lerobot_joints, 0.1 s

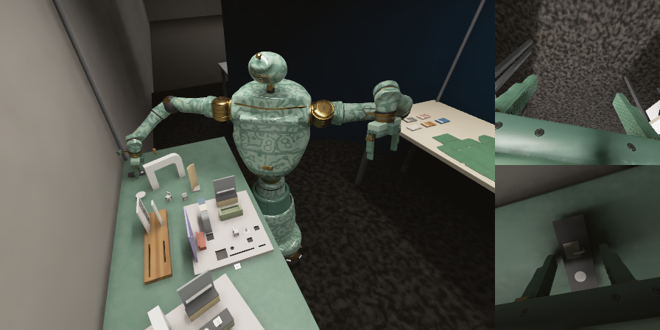R joints 97 105 -125 69 -95 53 10, 203 -769 17, 11 -18 -98, -87 -48 0, 62. L joints 66 97 -21 126 163 -149 129, 313 453 367, 20 16 -97, -60 80 0, 110. Torso joints 327. Base. Camera 1137 137 908, -76 -19 -62, -21 98 -5
{"right_j1.pos": 96.9, "right_j2.pos": 104.5, "right_j3.pos": -125.0, "right_j4.pos": 68.7, "right_j5.pos": -95.2, "right_j6.pos": 53.5, "right_j7.pos": 10.3, "right_grip.pos": 57, "left_j1.pos": 65.9, "left_j2.pos": 96.6, "left_j3.pos": -20.8, "left_j4.pos": 125.6, "left_j5.pos": 162.5, "left_j6.pos": -149.0, "left_j7.pos": 129.0, "left_grip.pos": 100, "t1.pos": 327.3, "forward.pos": 0.0, "left.pos": 0.0, "turn_left.pos": 0.0}

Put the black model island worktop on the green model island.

{"right_j1.pos": 96.7, "right_j2.pos": 104.7, "right_j3.pos": -124.6, "right_j4.pos": 69.1, "right_j5.pos": -95.6, "right_j6.pos": 53.6, "right_j7.pos": 10.5, "right_grip.pos": 20, "left_j1.pos": 66.0, "left_j2.pos": 96.6, "left_j3.pos": -20.9, "left_j4.pos": 125.6, "left_j5.pos": 162.5, "left_j6.pos": -148.9, "left_j7.pos": 129.0, "left_grip.pos": 100, "t1.pos": 327.3, "forward.pos": 0.0, "left.pos": -0.1, "turn_left.pos": 0.0}
